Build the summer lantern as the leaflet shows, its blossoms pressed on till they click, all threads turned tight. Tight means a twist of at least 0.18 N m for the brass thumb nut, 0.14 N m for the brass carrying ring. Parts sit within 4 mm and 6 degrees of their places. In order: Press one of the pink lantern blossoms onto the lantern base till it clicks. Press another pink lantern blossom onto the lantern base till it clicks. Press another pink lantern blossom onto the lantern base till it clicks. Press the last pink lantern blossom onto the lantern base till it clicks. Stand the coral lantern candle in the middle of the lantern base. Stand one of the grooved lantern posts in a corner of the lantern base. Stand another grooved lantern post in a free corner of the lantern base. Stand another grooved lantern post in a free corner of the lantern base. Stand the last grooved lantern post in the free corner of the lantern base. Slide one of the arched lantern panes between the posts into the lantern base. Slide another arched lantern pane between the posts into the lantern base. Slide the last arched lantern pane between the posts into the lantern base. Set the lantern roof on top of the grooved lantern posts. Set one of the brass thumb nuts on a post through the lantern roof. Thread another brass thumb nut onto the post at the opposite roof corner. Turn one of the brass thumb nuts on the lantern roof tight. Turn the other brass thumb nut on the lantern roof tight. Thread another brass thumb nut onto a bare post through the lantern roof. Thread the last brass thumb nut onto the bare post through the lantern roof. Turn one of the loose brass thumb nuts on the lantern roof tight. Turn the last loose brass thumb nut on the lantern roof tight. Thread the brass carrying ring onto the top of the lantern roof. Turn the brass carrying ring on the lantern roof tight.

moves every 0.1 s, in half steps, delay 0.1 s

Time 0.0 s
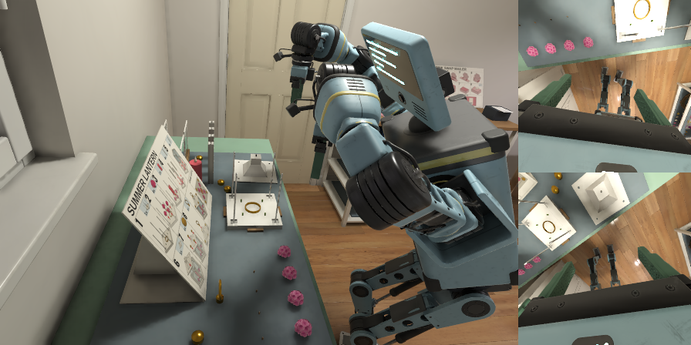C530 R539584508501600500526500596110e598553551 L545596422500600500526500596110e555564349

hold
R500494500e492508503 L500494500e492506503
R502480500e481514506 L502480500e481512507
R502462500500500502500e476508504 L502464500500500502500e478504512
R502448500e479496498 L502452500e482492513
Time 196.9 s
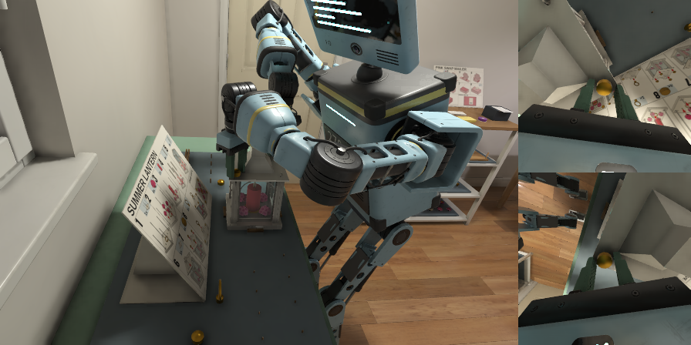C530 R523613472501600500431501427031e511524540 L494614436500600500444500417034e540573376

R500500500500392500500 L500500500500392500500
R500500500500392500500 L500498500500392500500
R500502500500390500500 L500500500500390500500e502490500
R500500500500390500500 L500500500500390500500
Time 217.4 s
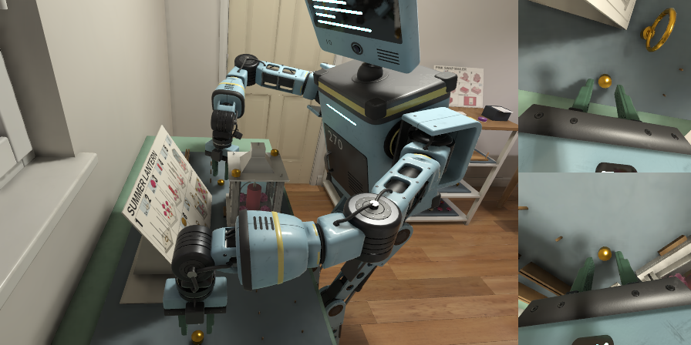C530 R479655493500600500591500459037e495571564 L482655344500600500600500509038e557588357

R500526500 L500526500
R500512500 L500514500
L500506500
hold
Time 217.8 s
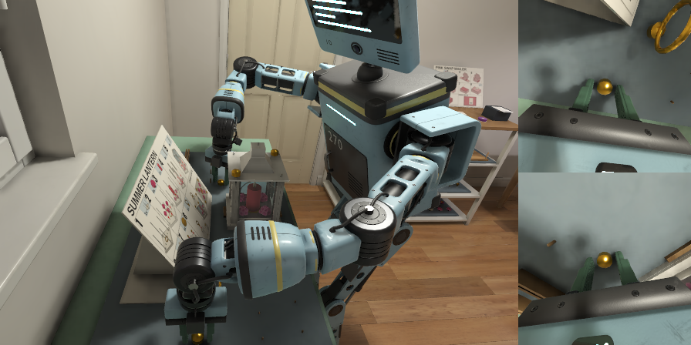C530 R479659493500600500591500459037e494573562 L482660344500600500600500509038e556592358

hold
R500500500500500500475 L500500500500500500475
hold
hold
hold
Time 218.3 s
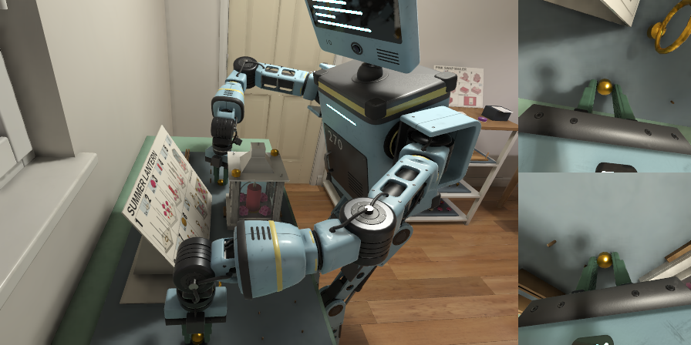C530 R479659493500600500591500459025e494573562 L482660344500600500600500509025e556592358

R500490500 L500488500
R500470500 L500468500
R500444500500498500500 L503444508500494500500
R502420498500496500500 L512428522500482500500
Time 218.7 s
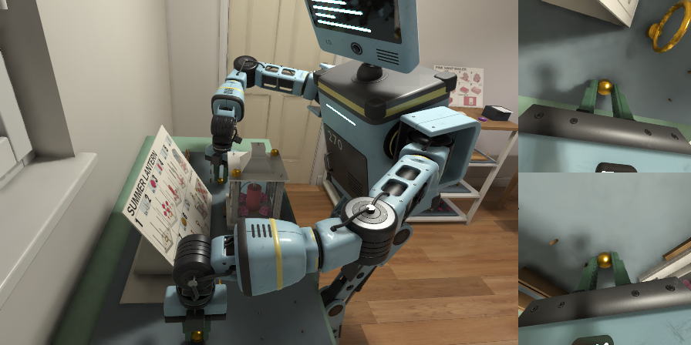C530 R479656493500600500591500459024e494572563 L481657344500600500600500509025e557590357

R503408495500490500500 L519428535500472500500e526462473
R504404491502478500500 L522448543502466498500
R506414487502470500500e508456497 L523466549502464498500
R507428484500466500500 L523472549500464500500
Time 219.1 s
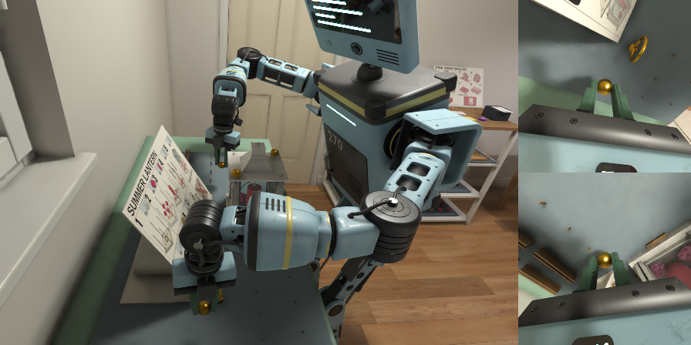C530 R480635492500600500596500471024e496561564 L486642352500600500595500532025e563583351

R507442484500464498500 L523476547500462500500
R507452484500464498500 L523476549502462498500
R507460482500464500500 L523474549502462498500
R507464482500464502500 L523476549500462500500
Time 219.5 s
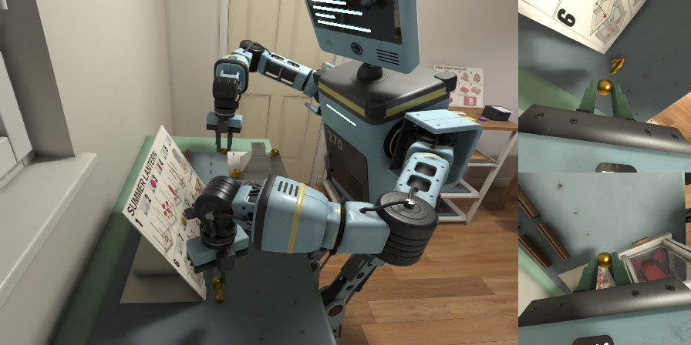C530 R481624489500600500600500494024e497557563 L490637362500600500584500554025e566581349

R507466484500464500500 L523476549500462500500
R507470484500464500500 L523474549502462500500
R507474484500466500500 L521474549502462498500
R507474484500466500500e501486486 L521476549500462498500e500484500
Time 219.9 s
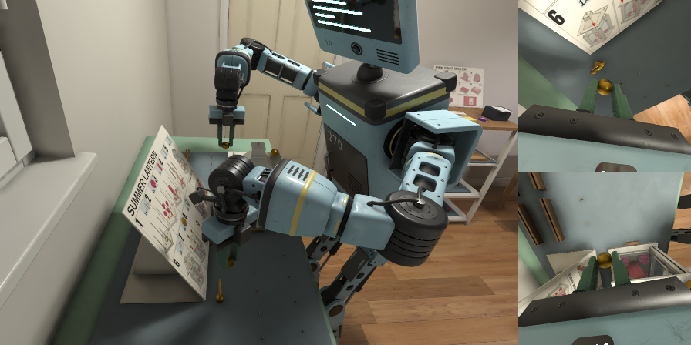C530 R483616485500600500598500522024e497555561 L495632372500600500565500576025e568580348

R507476484500464500500e501484486 L523476549500462500500
R507478484500464500500 L523476549500462500500
R507480484500464500500 L523476547500462498500
R507478484500464500500 L521474549500462500500
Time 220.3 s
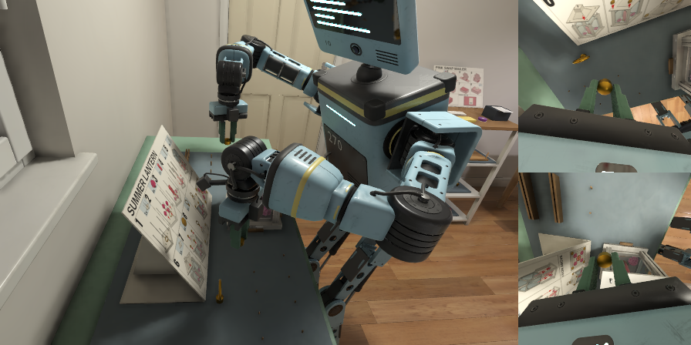C530 R484611481500600500588500547024e497553558 L500627383500600500541500591025e568577348

R507482484500464500500 L523476549500464500500
R507482484500464500500 L523476549500464500500
R507482484500466500500 L523476549502462500500
R507484484500466500500 L523476549502462500500e491484508
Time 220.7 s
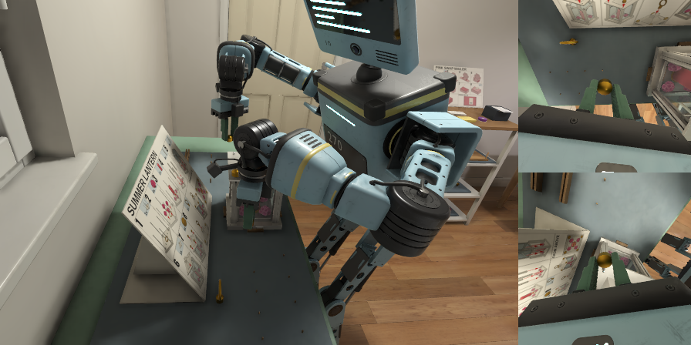C530 R486607478500600500571500570024e496552554 L505621394500600499514501599025e567575349

R507484484500464500500 L523474547500462500500e486478513
R507484484500464500500 L523474549500462498500e484480513
R507488484500464500500 L523478549500462498500e482486513
R507486484500464500500 L521476549500462500500e484482513
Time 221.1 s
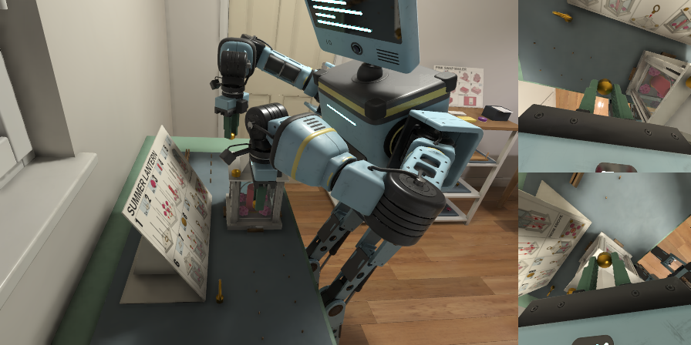C530 R487603474501600500550500587024e496551551 L510615405500600500485500599025e564571351

R507486484500464500500 L521474549500462500500
R507486484500464502500 L523474549502462500500
R507494484500466502500 L523476549502462500500
R507504484500468500500 L523476549500462500500
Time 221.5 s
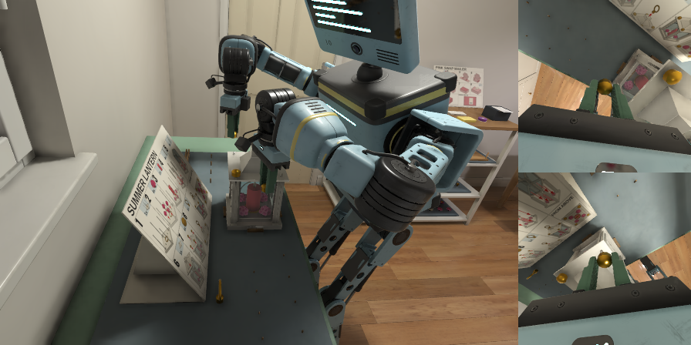C530 R489600471500600500524500597024e496551548 L515610416500600500457500590025e560567354

R504518489500474500500 L523476549500462500500
R501530496500486500500 L523476549500462500500
R502530500 L523474549500462500500
R500514500 L523474549500464500500
